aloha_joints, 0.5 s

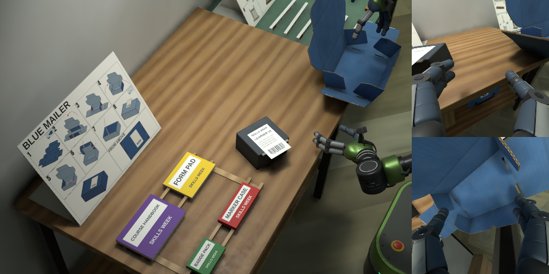R joints 7 4 101 54 -88 116, 521 -145 140, 4 28 -96, -40 -87 -27, 119, tips 0 -68 146, 12 67 147, -12 67 147. L joints 42 -11 82 68 -97 -24, 463 262 61, 91 -36 -23, -41 -89 -21, 92, tips 0 55 145, 12 -54 147, -12 -54 147. Torso joints 689. Base. Camera 160 1466 1444, 34 -55 -76, -85 -53 0
[0.725, -0.188, 1.425, 1.188, -1.693, -0.416, 0.73, 0.000, 0.055, 0.145, 0.012, -0.054, 0.147, -0.012, -0.054, 0.147, 0.120, 0.073, 1.770, 0.939, -1.535, 2.024, 0.94, 0.000, -0.068, 0.146, 0.012, 0.067, 0.147, -0.012, 0.067, 0.147, 0.689, 0.000, 0.000, 0.000]

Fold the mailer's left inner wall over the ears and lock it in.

[0.725, -0.189, 1.426, 1.187, -1.693, -0.415, 0.73, 0.000, 0.055, 0.146, 0.012, -0.055, 0.147, -0.012, -0.055, 0.147, -0.001, 0.002, 1.877, 0.572, -1.622, 1.471, 0.94, 0.000, -0.068, 0.146, 0.012, 0.068, 0.147, -0.012, 0.067, 0.146, 0.689, 0.000, 0.000, 0.000]
